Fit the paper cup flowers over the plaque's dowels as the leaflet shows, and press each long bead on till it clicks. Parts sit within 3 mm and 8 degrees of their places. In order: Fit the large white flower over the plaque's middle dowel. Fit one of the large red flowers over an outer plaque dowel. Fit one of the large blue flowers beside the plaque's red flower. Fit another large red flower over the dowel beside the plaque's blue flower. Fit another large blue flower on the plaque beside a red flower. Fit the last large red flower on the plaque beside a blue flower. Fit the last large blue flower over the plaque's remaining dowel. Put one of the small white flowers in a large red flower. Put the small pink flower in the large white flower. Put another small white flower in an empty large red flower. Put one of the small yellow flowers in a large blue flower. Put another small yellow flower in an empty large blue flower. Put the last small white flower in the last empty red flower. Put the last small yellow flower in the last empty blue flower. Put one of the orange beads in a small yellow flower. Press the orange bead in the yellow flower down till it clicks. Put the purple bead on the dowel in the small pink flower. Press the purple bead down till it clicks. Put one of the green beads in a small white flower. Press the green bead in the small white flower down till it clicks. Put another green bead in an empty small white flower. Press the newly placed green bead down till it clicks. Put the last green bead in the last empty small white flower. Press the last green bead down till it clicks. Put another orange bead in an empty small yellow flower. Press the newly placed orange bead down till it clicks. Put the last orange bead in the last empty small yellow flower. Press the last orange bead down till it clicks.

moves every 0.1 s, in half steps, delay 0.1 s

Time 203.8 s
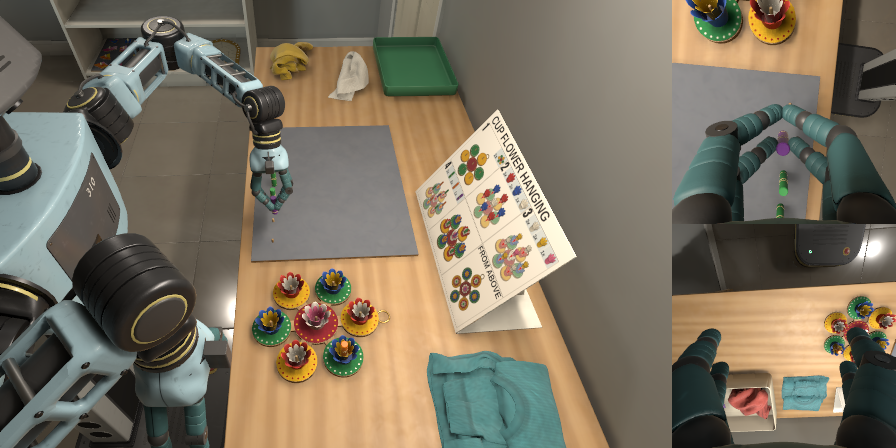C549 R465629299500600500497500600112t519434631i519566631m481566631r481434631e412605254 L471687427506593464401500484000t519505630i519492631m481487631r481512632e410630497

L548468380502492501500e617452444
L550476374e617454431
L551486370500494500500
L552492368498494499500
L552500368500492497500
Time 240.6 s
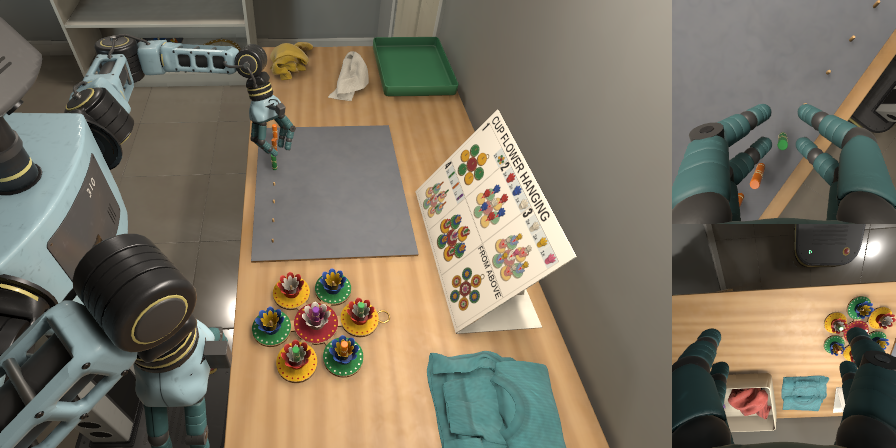C549 R465629299500600500497500600112t519434631i519566631m481566631r481434631e412605254 L466694485524593470422500438023t519520631i519481631m481480631r481520631e377643498

hold
hold
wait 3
L498498496
hold
hold
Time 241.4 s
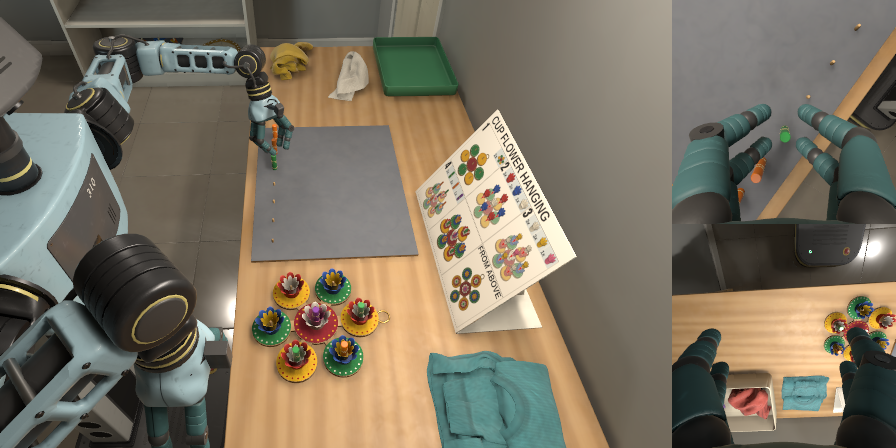C549 R465629299500600500497500600112t519434631i519566631m481566631r481434631e412605254 L466695486523593471422500438023t519520631i519481631m481480631r481520631e376643498

hold
L498502499
L498512499
L497524498
L497534498
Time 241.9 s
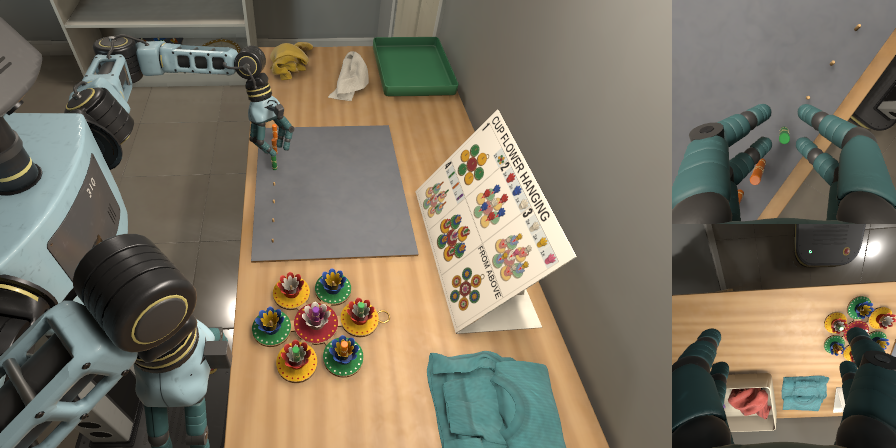C549 R465629299500600500497500600112t519434631i519566631m481566631r481434631e412605254 L466696485524593471422500438023t519520631i519481631m481480631r481520631e376643498

L498538499t500495500i500504500m500504500r500495500
L498536499
L498530499498500499500t500495500i500504500m500504500r500495500
Lt500495500i500504500m500504500r500495500
Lt500495500i500504500m500504500r500495500
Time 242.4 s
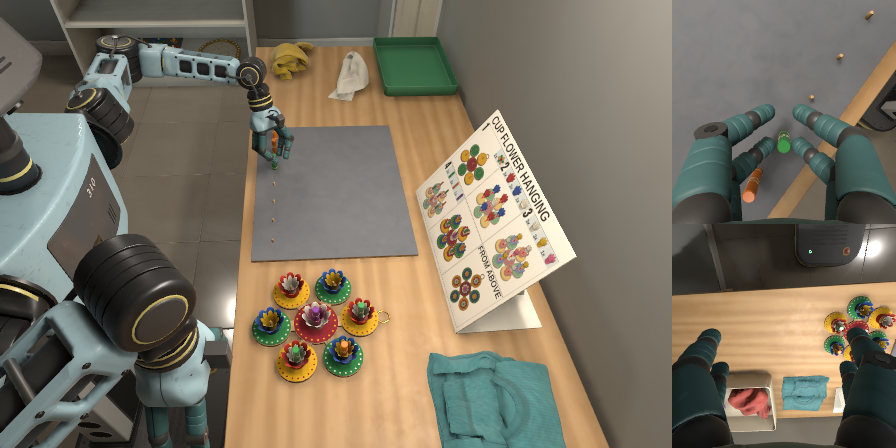C549 R465629299500600500497500600112t519434631i519566631m481566631r481434631e412605254 L466703485524593471422500438014t519515631i519484631m481484631r481515631e377643498

L497502500t500495500i500504500m500504500r500495500
Lt500495500i500504500m500499500r500499500
L498492499t500495500i500504500m500499500r500500499
L498480499t500495500i500504500r500500499
L498464499i500504500
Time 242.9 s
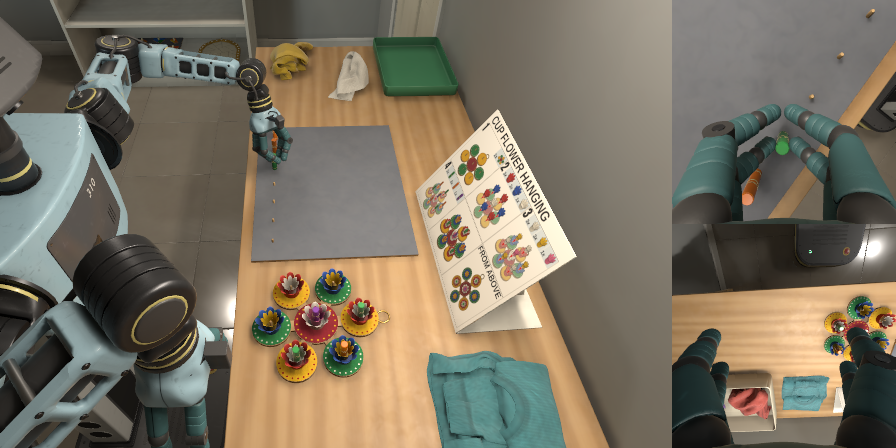C549 R465629299500600500497500600112t519434631i519566631m481566631r481434631e412605254 L466702485524593470422500438000t519506631i519491631m481484631r481513631e377643498

L498452499i500504500
L498460499i500505500
L498474499t500496498i500505498m500506498r500495498
hold
Lt500495498m500506498
